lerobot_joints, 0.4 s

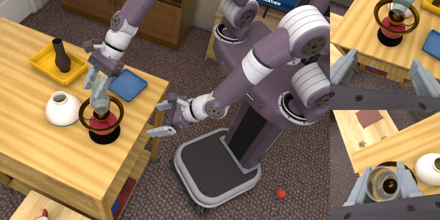R joints 2 34 9 98 88 16 73, 614 -143 1049, 60 26 -75, 39 -92 0, 42. L joints -16 -4 68 93 139 28 21, 462 6 993, 56 -48 -67, -64 -76 0, 94. Torso joints 754. Base. Camera 718 433 1752, -32 -48 -81, -89 45 8
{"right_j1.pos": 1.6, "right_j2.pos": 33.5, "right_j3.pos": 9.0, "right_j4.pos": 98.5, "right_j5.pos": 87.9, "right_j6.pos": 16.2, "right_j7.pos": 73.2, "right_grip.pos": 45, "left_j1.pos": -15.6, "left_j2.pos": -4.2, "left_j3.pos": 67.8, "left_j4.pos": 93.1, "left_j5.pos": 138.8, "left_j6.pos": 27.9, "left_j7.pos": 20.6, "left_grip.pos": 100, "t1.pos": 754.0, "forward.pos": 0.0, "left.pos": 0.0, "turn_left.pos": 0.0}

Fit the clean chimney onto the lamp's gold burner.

{"right_j1.pos": 1.7, "right_j2.pos": 33.8, "right_j3.pos": 14.4, "right_j4.pos": 95.2, "right_j5.pos": 95.9, "right_j6.pos": 16.3, "right_j7.pos": 64.8, "right_grip.pos": 34, "left_j1.pos": -15.6, "left_j2.pos": -4.2, "left_j3.pos": 67.8, "left_j4.pos": 93.2, "left_j5.pos": 138.8, "left_j6.pos": 27.9, "left_j7.pos": 20.6, "left_grip.pos": 100, "t1.pos": 754.1, "forward.pos": 0.1, "left.pos": 0.0, "turn_left.pos": 0.0}
